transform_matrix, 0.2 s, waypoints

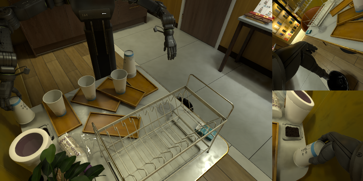R 647 -415 894, 0 0 -100, 94 -33 0, 53, tips 13 6 105, 18 71 106, 3 73 105, -11 69 102, -23 70 91. L 384 419 882, 0 0 -100, -100 0 0, 81, tips 13 10 103, 18 -89 104, 3 -89 105, -11 -90 102, -24 -88 86. Base. Camera 1270 38 1509, -69 14 -71, 20 98 0
right matrix: 0.333 0.943 0.002 0.647 0.943 -0.333 -0.005 -0.415 -0.004 0.003 -1.000 0.894; gripper: 0.053; thumb: 0.013 0.006 0.105; index: 0.018 0.071 0.106; middle: 0.003 0.073 0.105; ring: -0.011 0.069 0.102; little: -0.023 0.070 0.091
left matrix: -0.001 -1.000 -0.003 0.384 -1.000 0.001 -0.002 0.419 0.002 0.002 -1.000 0.882; gripper: 0.081; thumb: 0.013 0.010 0.103; index: 0.018 -0.089 0.104; middle: 0.003 -0.089 0.105; ring: -0.011 -0.090 0.102; little: -0.024 -0.088 0.086
base: 0.000 0.000 0.000

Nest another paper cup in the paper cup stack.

right matrix: 0.230 0.973 0.001 0.647 0.973 -0.230 -0.006 -0.415 -0.005 0.002 -1.000 0.964; gripper: 0.037; thumb: 0.013 0.016 0.104; index: 0.018 0.065 0.105; middle: 0.003 0.068 0.105; ring: -0.011 0.067 0.102; little: -0.023 0.068 0.091
left matrix: -0.001 -1.000 -0.002 0.383 -1.000 0.001 -0.002 0.419 0.002 0.002 -1.000 0.882
